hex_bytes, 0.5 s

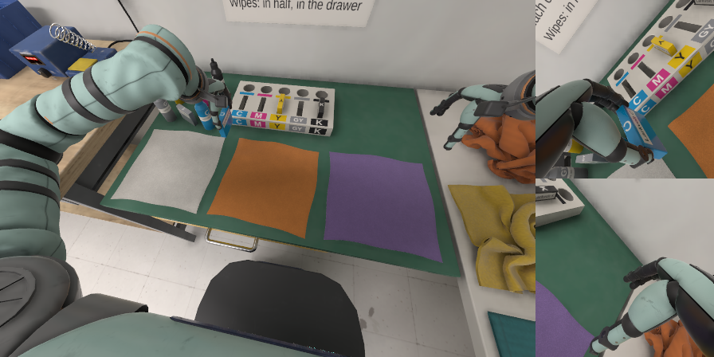R 354 297 267, 0 100 0, 17 0 99, 81, tips 13 -8 104, 18 86 105, 3 86 106. L -128 323 352, 0 100 -1, -20 -1 -98, 60, tips 13 -3 105, 18 -76 105, 4 -76 105. Base. Head 10 48. Camera 1238, -4 89 46, 100 4 0

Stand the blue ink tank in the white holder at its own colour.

8008008008008008000088008008008008008008008008008583F08398008008006EC8008008007EA7FC7FF80D7FB7F6800800800800800
